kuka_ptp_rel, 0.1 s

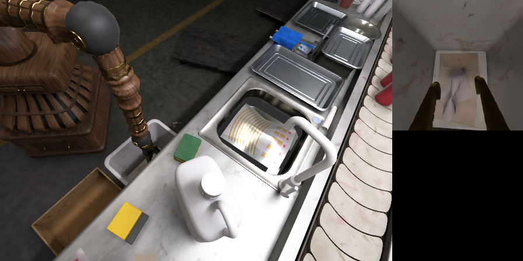R joints -54 74 106 1 -19 -1, 513 671 231, 19 25 -95, 81 -59 0, 100. Camera 939 731 1409, -50 14 -86, 13 99 8

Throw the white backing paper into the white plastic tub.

PTP_REL {A1 -0.02, A2 -0.58, A3 0.52, A4 0.02, A5 0.06, A6 0.00}
